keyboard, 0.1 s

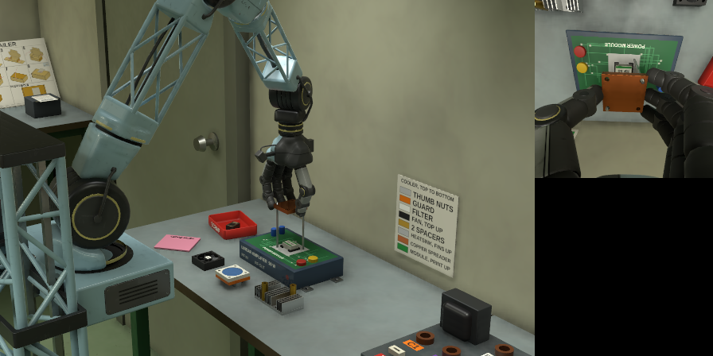R 54 725 1983, 1 100 1, -56 0 83, 54, tips 0 -40 175, 30 38 178, 0 38 178, -30 38 178. Camera 896, 0 32 95, 100 0 0

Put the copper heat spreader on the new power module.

> f8 x15
